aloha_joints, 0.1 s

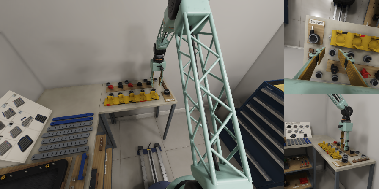R joints 6 50 86 -1 46 -7, 902 -91 116, -3 0 -100, -2 100 0, 61. Torso joints 145. Base. Camera 62 196 780, 72 -13 -68, -17 -99 0
[0.101, 0.866, 1.501, -0.010, 0.800, -0.117, 0.34, 0.145, 0.000, 0.000, 0.000]

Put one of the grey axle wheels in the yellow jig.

[0.092, 0.916, 1.460, -0.001, 0.764, -0.123, 0.34, 0.145, 0.000, 0.000, 0.000]
